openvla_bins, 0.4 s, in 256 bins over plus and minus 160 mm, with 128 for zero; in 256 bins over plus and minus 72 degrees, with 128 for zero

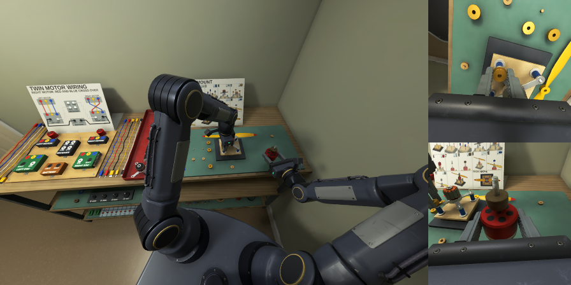R 277 57 699, -26 -57 78, 96 -21 17, 57. L 54 24 766, 0 62 79, -24 -76 60, 22. Base. Head 20 52. Camera 716, 0 -62 -79

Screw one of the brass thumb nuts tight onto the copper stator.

128 128 128 128 128 128 110 128 128 128 128 148 154 1 128 128 128 128 128
